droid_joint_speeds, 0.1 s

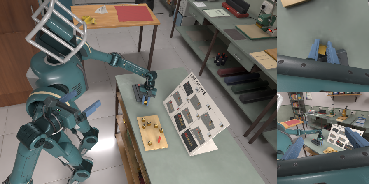R joints -17 66 86 129 -36 71 -21, 232 -291 525, 54 84 -7, 83 -52 22, 110. L joints 49 33 -52 82 -111 90 -67, 500 175 19, -7 -25 -97, -97 24 0, 20. Torso joints 441. Base. Camera 388 -794 1083, 4 71 -71, 100 4 9

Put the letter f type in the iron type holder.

[0.00, 0.00, -0.01, 0.00, 0.00, 0.00, -0.01, 0.00, 0.12, -0.19, 0.00, 0.01, -0.07, 0.07, 0.52, 1.00, 0.000, 0.000, 0.000, 0.00]
